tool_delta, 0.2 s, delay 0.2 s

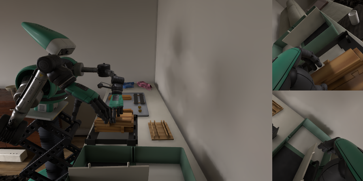R -163 269 528, -1 100 0, 100 1 3, 96, tips 15 -12 123, 21 106 124, 4 106 125, -13 107 122, -28 104 102. L -123 430 830, 1 100 0, 2 0 100, 39, tips 15 -19 125, 24 -73 125, 6 -74 125, -10 -41 65, -22 -39 59. Base. Camera 566, 0 30 95, 100 0 0

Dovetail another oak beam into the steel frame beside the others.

R500500500t500500500i500500500r500500500 L500500500500500501490t500494500i500504501m500505500r500500500l500500500 B500500500
